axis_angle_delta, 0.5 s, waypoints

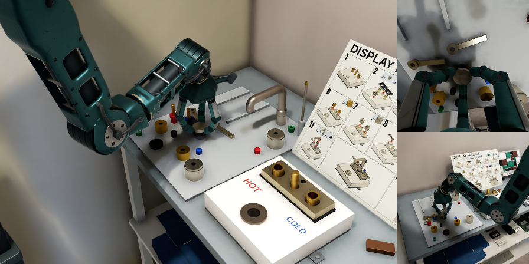R 470 98 35, 0 1 -100, -78 -62 0, 32, tips 0 -25 152, 21 12 152, -21 12 152. Base. Camera -131 -602 693, 52 61 -59, 74 -67 -4

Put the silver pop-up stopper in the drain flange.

position: -1.2 -5.7 5.5; rotation: -0.06 0.24 -0.97 1.3; gripper: 1.7; thumb: 0.0 1.7 -0.8; index: -1.9 -1.1 -1.1; middle: 2.1 -1.3 -1.2
base: 0.0 0.0 0.0
